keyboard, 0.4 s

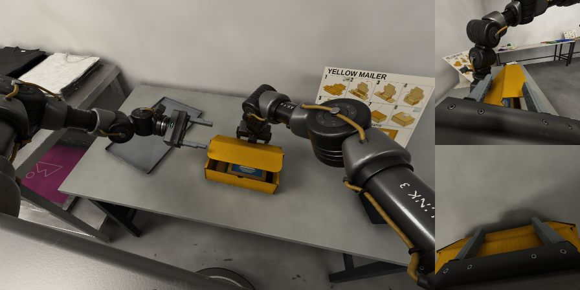R 145 637 533, 9 94 33, 97 0 -25, 100. L -36 474 416, 97 5 -23, -23 36 -90, 65. Base. Head 14 52. Camera 710, 0 78 62, 100 0 0

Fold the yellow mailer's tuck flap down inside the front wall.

L> d42 f17 s16 i1
